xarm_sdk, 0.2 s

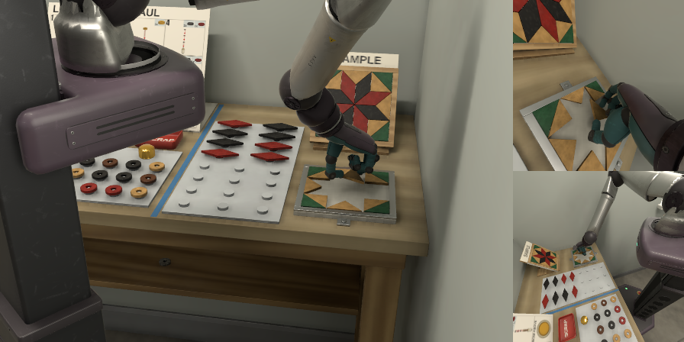R 526 -30 27, 2 -1 -100, 91 -40 2, 16, tips 17 25 106, 17 68 108, 6 43 69, -10 41 62, -21 39 56. Base. Camera -315 -735 608, 57 68 -46, 76 -65 0
arm.set_servo_cartesian([526.5, -29.9, 26.9, 179.0, 0.0, 66.1])
arm.set_gripper_position(141)
arm.move_thumb(17.0, 24.9, 106.1)
arm.move_index(17.1, 68.3, 107.6)
arm.move_middle(6.3, 43.3, 69.2)
arm.move_ring(-9.7, 40.8, 62.2)
arm.move_little(-21.0, 39.4, 56.4)
base.move(0.0, 0.0, 0.0)

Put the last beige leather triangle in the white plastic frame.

arm.set_servo_cartesian([550.5, -73.3, 21.6, 178.6, 0.3, 51.0])
arm.set_gripper_position(125)
arm.move_thumb(16.9, 25.8, 105.5)
arm.move_index(17.0, 66.3, 106.8)
arm.move_middle(6.3, 43.3, 69.1)
arm.move_ring(-9.9, 40.4, 62.5)
arm.move_little(-21.1, 39.3, 56.8)
base.move(-0.1, 0.0, 0.0)
